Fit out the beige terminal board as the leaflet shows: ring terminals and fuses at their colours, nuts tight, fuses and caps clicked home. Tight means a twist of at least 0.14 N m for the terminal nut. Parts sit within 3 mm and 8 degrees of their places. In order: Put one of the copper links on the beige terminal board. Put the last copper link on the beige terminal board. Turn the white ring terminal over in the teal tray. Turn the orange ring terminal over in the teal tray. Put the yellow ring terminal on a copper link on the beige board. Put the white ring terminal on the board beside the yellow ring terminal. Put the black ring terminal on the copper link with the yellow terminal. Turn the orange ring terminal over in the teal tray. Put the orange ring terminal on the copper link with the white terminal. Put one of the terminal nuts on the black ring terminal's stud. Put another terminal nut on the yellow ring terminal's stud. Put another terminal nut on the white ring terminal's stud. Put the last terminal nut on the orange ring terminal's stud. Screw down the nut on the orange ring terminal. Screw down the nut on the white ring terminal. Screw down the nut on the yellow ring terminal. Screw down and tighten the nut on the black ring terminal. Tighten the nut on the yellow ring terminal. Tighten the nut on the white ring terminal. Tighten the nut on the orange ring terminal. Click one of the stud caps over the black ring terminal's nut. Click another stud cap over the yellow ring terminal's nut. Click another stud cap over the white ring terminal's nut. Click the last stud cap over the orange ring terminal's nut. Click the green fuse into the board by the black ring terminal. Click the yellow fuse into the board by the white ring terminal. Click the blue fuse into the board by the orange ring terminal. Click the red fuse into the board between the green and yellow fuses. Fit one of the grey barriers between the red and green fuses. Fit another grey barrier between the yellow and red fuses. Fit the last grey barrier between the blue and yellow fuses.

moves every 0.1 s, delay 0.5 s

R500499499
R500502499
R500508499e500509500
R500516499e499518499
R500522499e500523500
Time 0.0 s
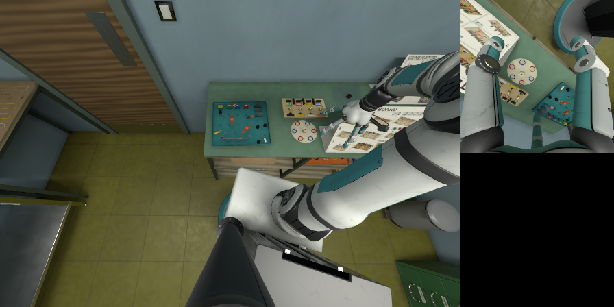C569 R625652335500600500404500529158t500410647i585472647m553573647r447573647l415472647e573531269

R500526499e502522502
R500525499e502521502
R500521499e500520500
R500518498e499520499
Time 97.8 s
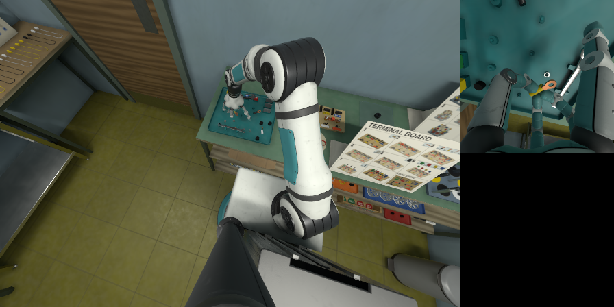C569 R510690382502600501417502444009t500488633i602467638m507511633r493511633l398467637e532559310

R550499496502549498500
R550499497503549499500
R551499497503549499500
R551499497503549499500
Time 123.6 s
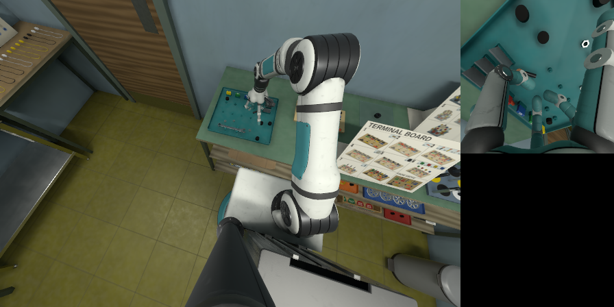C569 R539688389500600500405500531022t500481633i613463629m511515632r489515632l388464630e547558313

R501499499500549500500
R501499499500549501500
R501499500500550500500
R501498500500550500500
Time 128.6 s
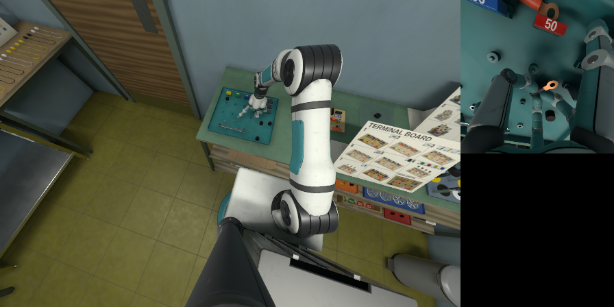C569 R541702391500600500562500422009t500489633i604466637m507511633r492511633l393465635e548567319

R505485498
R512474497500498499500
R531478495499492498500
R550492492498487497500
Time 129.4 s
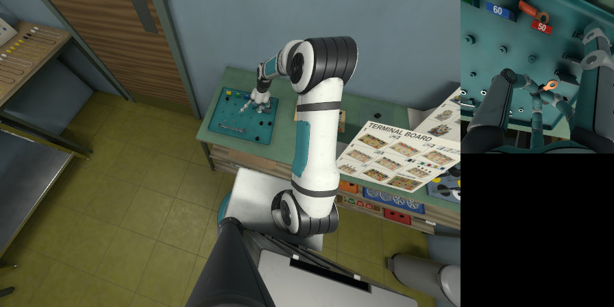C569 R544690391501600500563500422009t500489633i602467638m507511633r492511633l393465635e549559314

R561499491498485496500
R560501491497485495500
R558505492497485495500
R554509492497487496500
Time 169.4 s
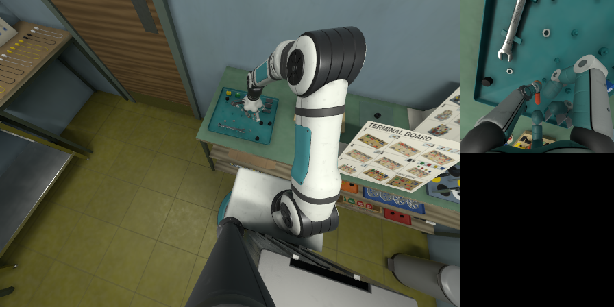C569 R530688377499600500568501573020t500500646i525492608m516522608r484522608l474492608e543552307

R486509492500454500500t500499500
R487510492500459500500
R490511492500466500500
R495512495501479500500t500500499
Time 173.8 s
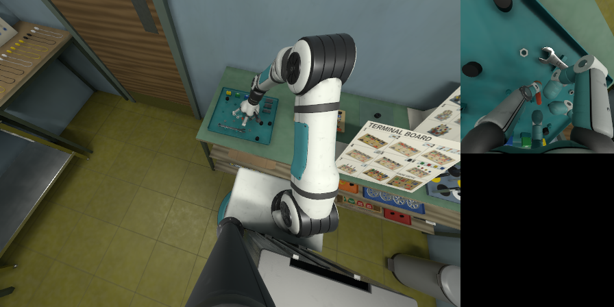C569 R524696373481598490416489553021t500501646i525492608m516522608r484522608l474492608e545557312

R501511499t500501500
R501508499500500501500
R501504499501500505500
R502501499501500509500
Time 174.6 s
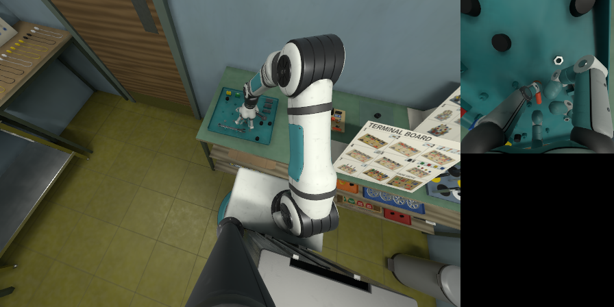C569 R527701374500600500400500506020t500500646i525492608m516522608r484522608l474492608e541558312

R502500498501500512500
R502501499500500512500
R502501499500500512500
R502500499501500510500
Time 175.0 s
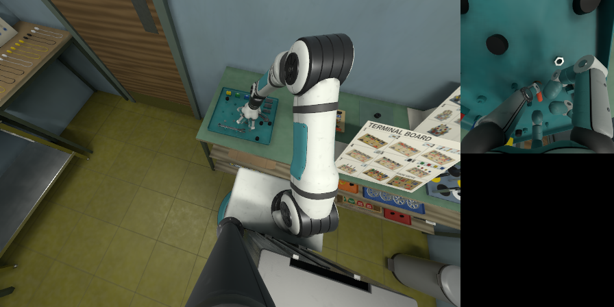C569 R528701374485599501401485506021t500501646i525492608m516522608r484522608l474492608e546558313

R500500499501500506500
Rt500497501
R499499499
hold
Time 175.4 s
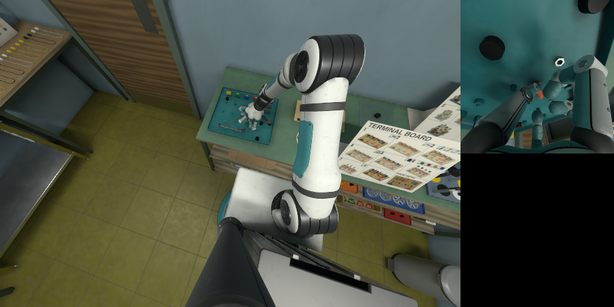C569 R528701374468595502405468506021t500501647i525492608m516522608r484522608l474492608e551559314

hold
R500500499
hold
R500498499
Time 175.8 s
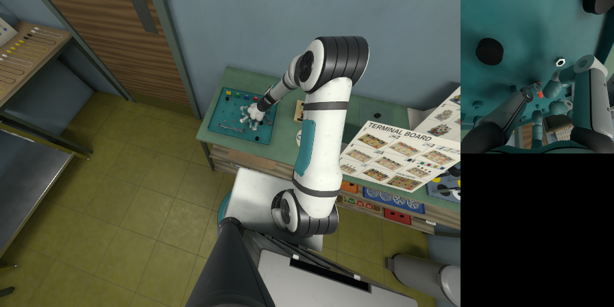C569 R528702374460592502409460505021t500501646i525492608m516522608r484522608l474492608e554560315

R500497499
R501495499
R502493499
R502491499t500501500
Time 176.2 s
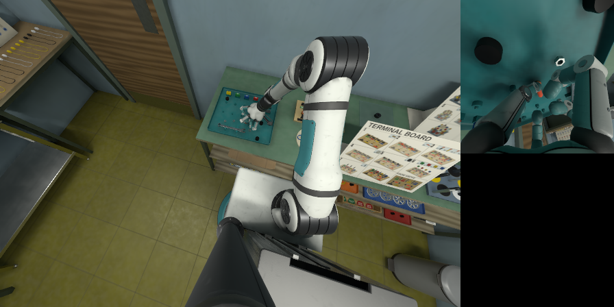C569 R527702374460591502409460505020t500500646i525492608m516522608r484522608l474492608e554560315

R502491498
R501494498t500502499
hold
hold
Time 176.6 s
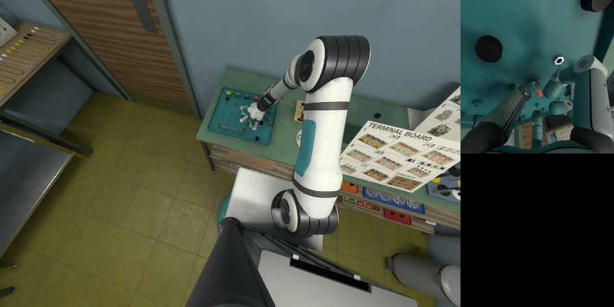C569 R528700374460592502409460505022t500498647i525492608m516522608r484522608l474492608e554559314

hold
hold
R499489502498504499500
R496481506496509497500
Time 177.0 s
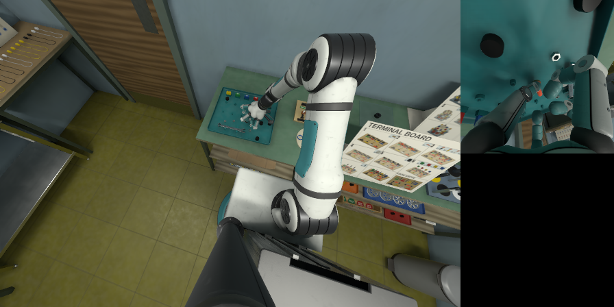C569 R528698374460591502409460506021t500499647i525492608m516522608r484522608l474492608e554557313

R492484512494516493500t500501499
R489492517492522491500
R488495520491525490500
R489495520492527490500
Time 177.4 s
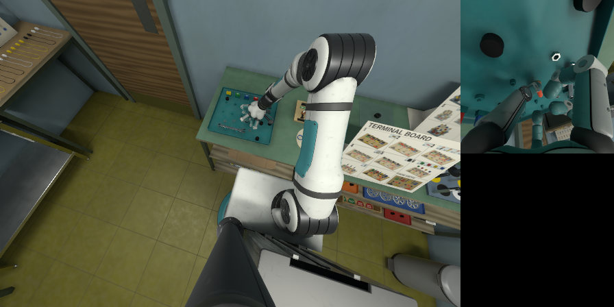C569 R528698374460592502409460506020t500500647i525492608m516522608r484522608l474492608e554557313

R488495519493528489500
R487495519495528489500
R487495520496529489500
R488495520496529489500
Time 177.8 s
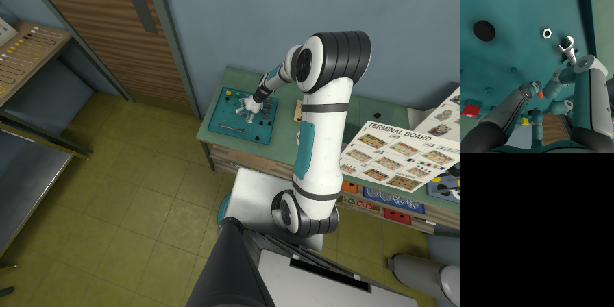C569 R524692381470595502410471534020t500500646i525492608m516522608r484522608l474492608e550556311

R490496517497525490500
R492497513499519493500t500500501
R496497506501510496500
R499498501501503499500
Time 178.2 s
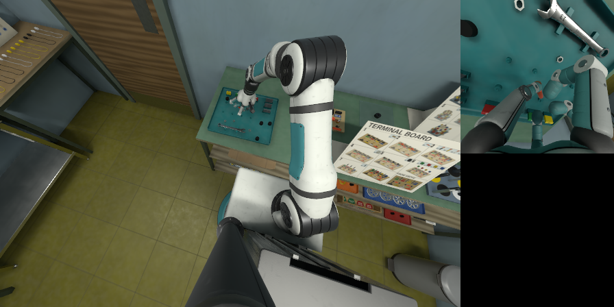C569 R519691389487599501429490569020t500500646i525492608m516522608r484522608l474492608e543559313

hold
Rt500499500
R501499499500500500500t500498501i500500501m500500501r500500501l500500501
Rt500484506i504498513m503504513r497503513l496499513
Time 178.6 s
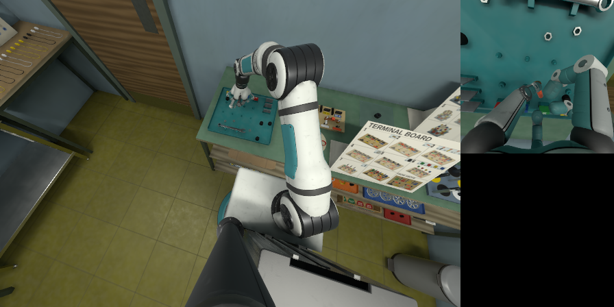C569 R516689396499600500454500589020t500500647i525492608m516522608r484522608l474492608e537565317

Rt500454510i522493533m513518533r487518533l479493533
Rt500432504i546485537m528539537r472539537l454485537
Rt500433495i554483523m533546523r467546523l446482523
hold
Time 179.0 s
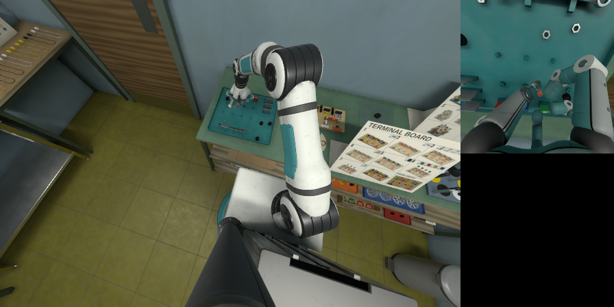C569 R515689397500600500455500589020t500500647i525492608m516522608r484522608l474492608e536566317

Rt500475491i519494498m512516498r488517498l481494498
Rt500486494r496506499
Rt500490495
Rt500494497
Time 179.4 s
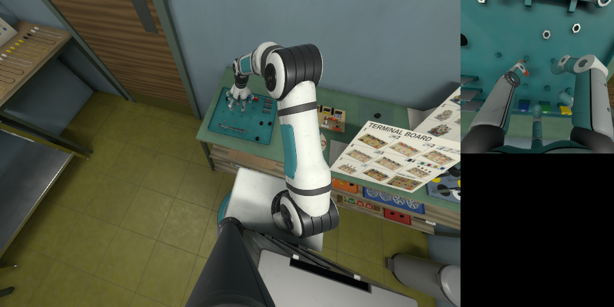C569 R516689397500600500455500589100t500445656i556482646m535548646r465548646l443482646e536566317

hold
Rt500500499
Rt500502501
Rt500503501
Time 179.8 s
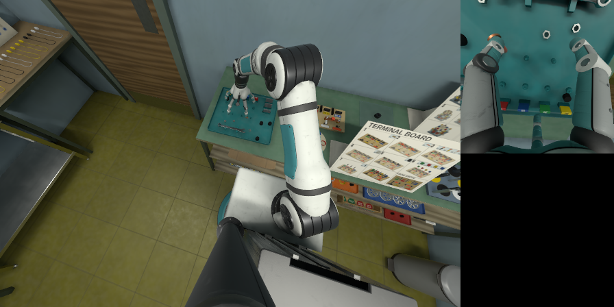C569 R516689397500600500455500589158t500409646i584473646m552572647r447573646l415472647e537566317

Rt500503502
Rt500503502
hold
Rt500502501
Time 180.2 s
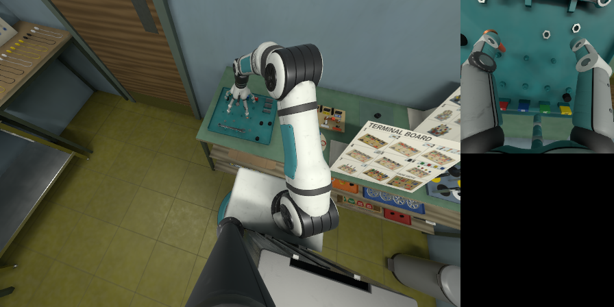C569 R516689397500600500455500589158t500405644i585473646m553572646r447573647l415472646e536566317

hold
Rt500501501
hold
R501500498
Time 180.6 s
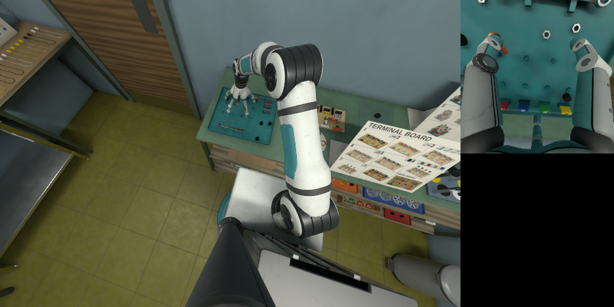C569 R516689397500600500455500589158t500409646i585473646m553572646r447573647l415472646e536566317

R501504496
R502508494
R503510493
R505509492t500500499
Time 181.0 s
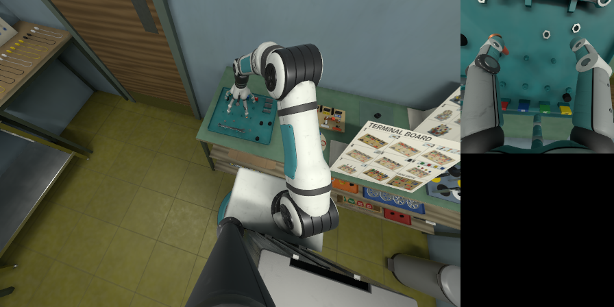C569 R516689397500600500455500589158t500410647i585473646m553572646r447573647l415472646e536566317

R505508492t500499499
R504507492
R503509493
R502508495
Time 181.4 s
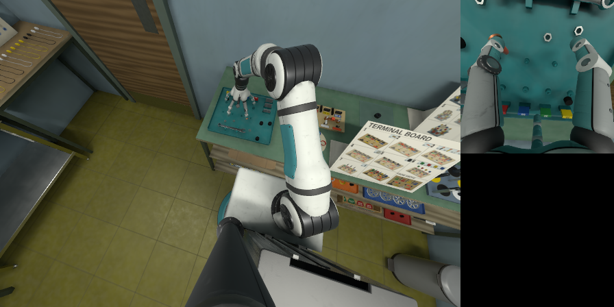C569 R516692395500600500455500589158t500411647i585473646m553572646r447573647l415472646e536566317

R502507496
R502507496t500501500
R502507497
R501505497
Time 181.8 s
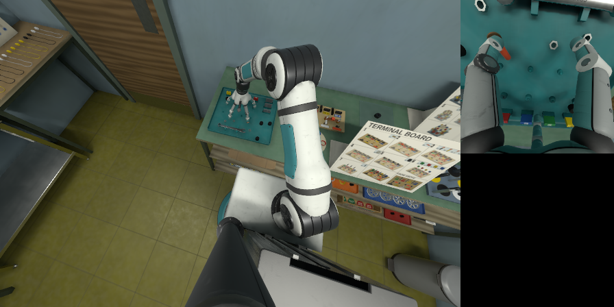C569 R518696392500600500455500589158t500410646i585473646m553572646r447573647l415472646e537566317

R501502498t500500501
Rt500500501
R500498499
R500495499
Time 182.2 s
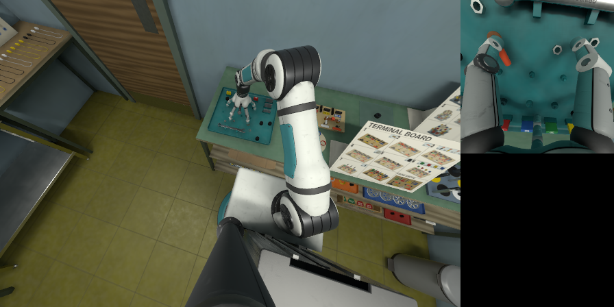C569 R518700391500600500455500589158t500410646i585473646m553572646r447573647l415472646e537567318

R501492499
R501491499
R501490499
R500489499
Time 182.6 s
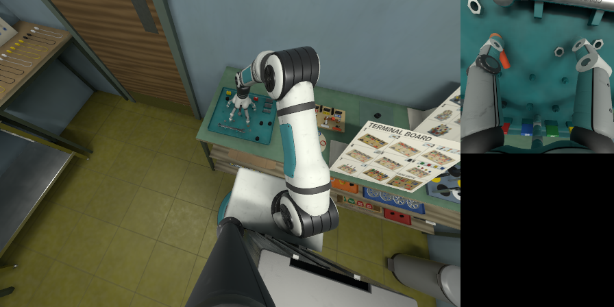C569 R518701391500600500455500589158t500410647i585473646m553572646r447573647l415472646e537568318

hold
R500497499
hold
hold
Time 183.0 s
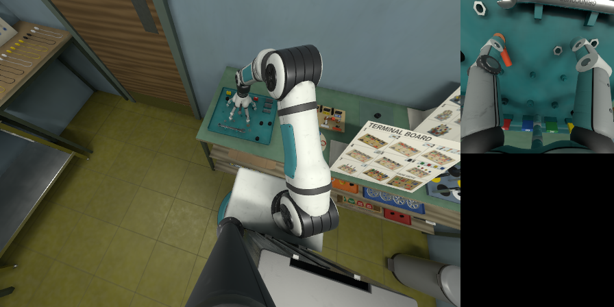C569 R518698391500600500455500589158t500410647i585473646m553572646r447573647l415472646e537567318

R501491499
R501485499
R501488499
hold
hold
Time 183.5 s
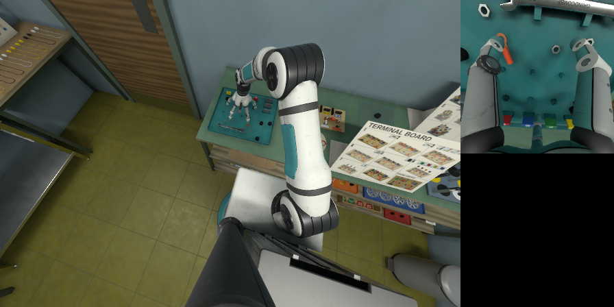C569 R518696391500600500455500589158t500410647i585473646m553572646r447573647l415472646e537565317

Rt500501500i500500501r500499500
Rt500517506i492503504m496495503r506493504l506503503
Rt500549510i478509509m483477509r517479509l527512510
Rt500579502i459517510m468457510r531461510l550521509
